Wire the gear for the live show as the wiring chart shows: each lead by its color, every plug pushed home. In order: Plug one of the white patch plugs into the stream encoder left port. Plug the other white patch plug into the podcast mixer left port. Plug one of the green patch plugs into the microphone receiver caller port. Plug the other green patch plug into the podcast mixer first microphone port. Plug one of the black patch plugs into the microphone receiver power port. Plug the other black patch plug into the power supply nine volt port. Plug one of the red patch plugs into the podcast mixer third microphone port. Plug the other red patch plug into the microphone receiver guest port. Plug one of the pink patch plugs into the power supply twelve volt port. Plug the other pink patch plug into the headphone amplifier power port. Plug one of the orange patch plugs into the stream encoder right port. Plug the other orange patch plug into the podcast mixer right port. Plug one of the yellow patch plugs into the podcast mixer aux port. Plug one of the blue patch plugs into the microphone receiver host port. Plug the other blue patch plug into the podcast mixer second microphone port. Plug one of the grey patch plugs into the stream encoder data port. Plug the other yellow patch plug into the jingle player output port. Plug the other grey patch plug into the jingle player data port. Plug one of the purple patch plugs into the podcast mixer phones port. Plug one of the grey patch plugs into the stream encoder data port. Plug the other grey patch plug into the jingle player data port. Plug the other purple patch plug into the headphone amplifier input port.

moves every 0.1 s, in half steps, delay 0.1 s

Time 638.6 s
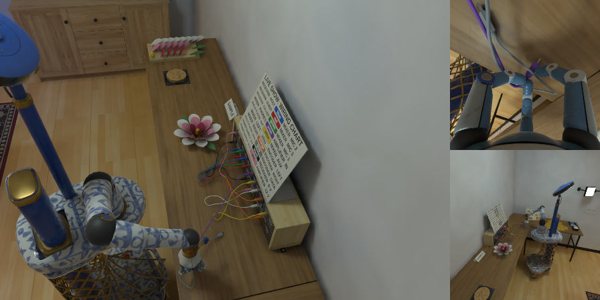C548 R484844393496600501531503405013t500493632i524514641m496508634e422734373

hold
hold
hold
hold
hold
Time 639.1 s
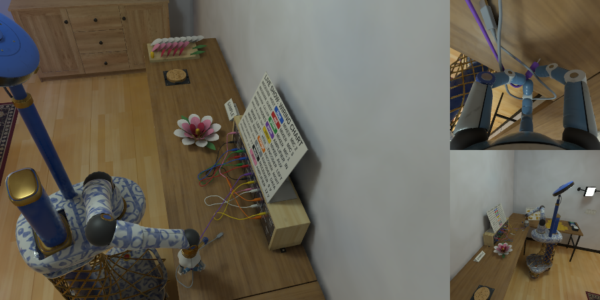C548 R484844392495600501531503405013t500493632i524514641m496508634e422734373

hold
hold
R516490496498500494500
R530482494497500488500
R540476492497500482500
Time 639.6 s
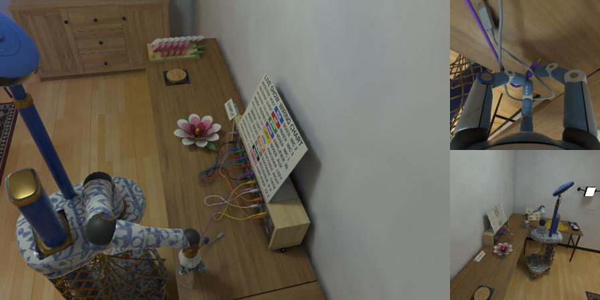C548 R487842392499600500531500405013t500493632i524514641m496508634e422733374

R544474490496500480500
R546472490496500480500
R546472491496500480500
R546472491494500481500
R547472493494500481500
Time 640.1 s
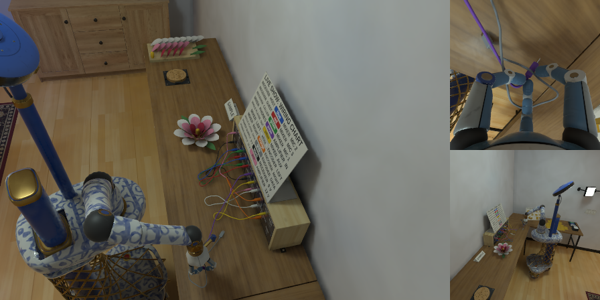C548 R500834389518598496530490405013t500493632i524514641m496508634e422730375

R546470496497500482500
R542468497498500486500
R541466500497500488500
R542464502498500490500e507498506
R543464504498500490500e509500505
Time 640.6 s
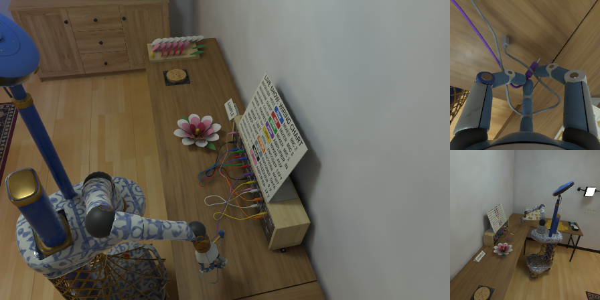C548 R511827389528596494528485405013t500493632i524514641m496508634e423728377

R542466502498500490500
R543464504498500490500
R541466504498500490500
R539472505498500490500
R535484507498500490500
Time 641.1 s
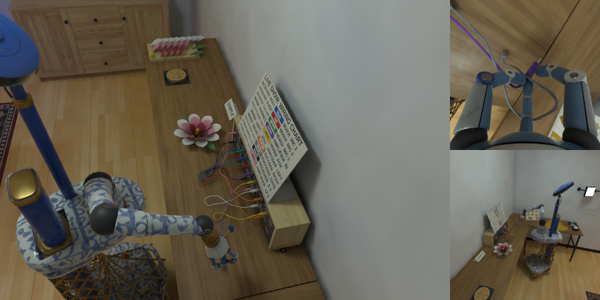C548 R522818389536593492527482405013t500493632i524514641m497508634e426727379

R516506508
R495530509
R484540509500498500500
R482540510
R479538511501500502500
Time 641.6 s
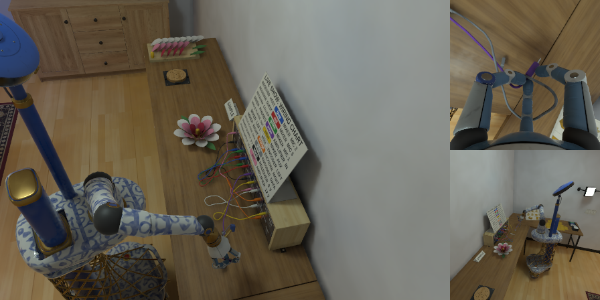C548 R522825392538592492527480406013t500493632i524514641m497508634e428728379

R475534513500500504500
R472532516
R471532519502500504500
R471530519e498504496
R470528517502500504500e501504497
